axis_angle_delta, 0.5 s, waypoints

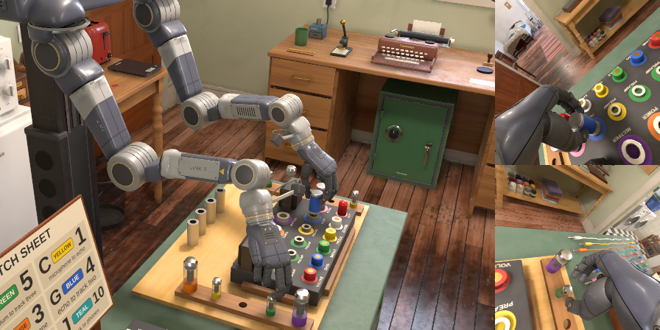R 610 -297 941, 0 1 -100, 71 -71 -1, 34, tips 15 22 124, 24 71 125, 6 71 125, -10 41 66, -21 39 60. L 598 62 965, 0 0 -100, -99 13 0, 24, tips 15 -28 125, 24 -67 125, 6 -67 126, -10 -42 56, -22 -42 51. Base. Camera 894 -1287 1754, -30 83 -46, 93 37 6

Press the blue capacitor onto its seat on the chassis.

right position: 0.0 0.0 0.0; gripper: 3.3; thumb: 0.0 0.0 0.0; index: 0.0 0.0 0.0; middle: 0.0 0.0 0.0; ring: 0.0 0.0 0.0; little: 0.0 0.0 0.0
left position: -0.1 0.0 -0.8; gripper: 0.9; thumb: 0.0 -1.4 -0.4; index: -0.1 0.5 -0.1; middle: 0.0 0.7 -0.2; ring: -0.1 -0.1 0.0; little: 0.0 0.0 0.0
base: 0.0 0.0 0.0
